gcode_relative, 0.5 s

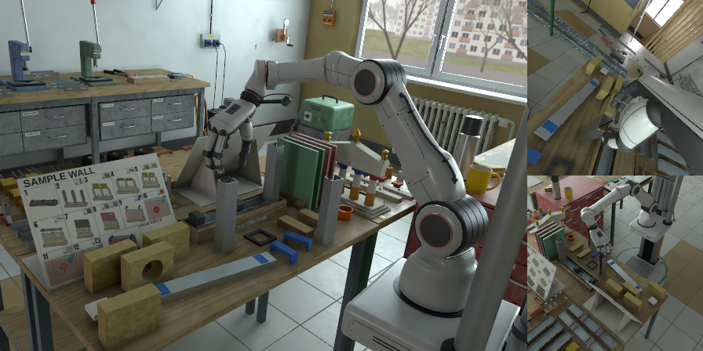R 702 -1 289, -1 -1 -100, 15 99 -1, 65, tips 21 23 177, 34 109 178, 9 109 178, -14 58 93, -30 55 85. Base. Camera -142 936 759, 56 -74 -36, -77 -63 9

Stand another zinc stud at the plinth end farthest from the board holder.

G91 G1 X0.5 Y0.5 Z-5.3 A0.1 B0.1 C0.5 S64.6
